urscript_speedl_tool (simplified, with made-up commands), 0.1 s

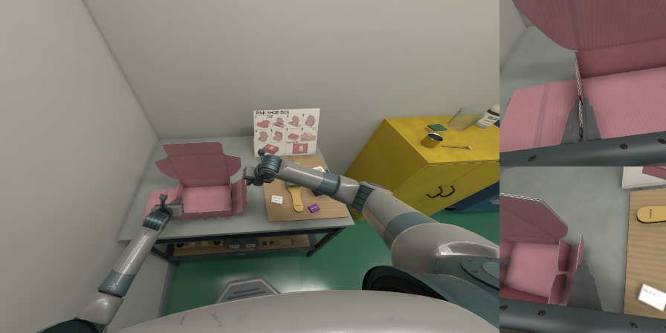R -9 698 477, -34 89 32, 94 34 6, 0. L -385 813 445, -5 66 75, 100 0 7, 2. Base. Head -8 50. Camera 834, 0 77 64, 100 0 0

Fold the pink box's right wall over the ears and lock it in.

right: speedl(in_tool([-0.002, -0.158, -0.001, -0.19, 0.18, -0.07]), a=5)
right: rq_move(254)
left: speedl(in_tool([0.000, 0.000, 0.000, 0.00, 0.00, 0.00]), a=5)
left: rq_move(255)
set_base([0.000, 0.000, 0.00])
set_head([0.00, 0.00])
